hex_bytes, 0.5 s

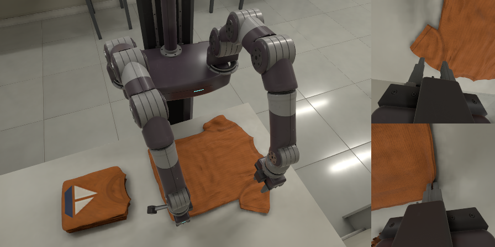R -22 911 224, 1 100 -1, 33 -1 -94, 3. L 272 806 311, -1 100 1, -35 -1 94, 40. Base. Camera 1732, 0 82 58, 100 0 0

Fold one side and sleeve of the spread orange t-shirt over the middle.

800800800800800800FFF7454DAB6580B7F3802942800800800
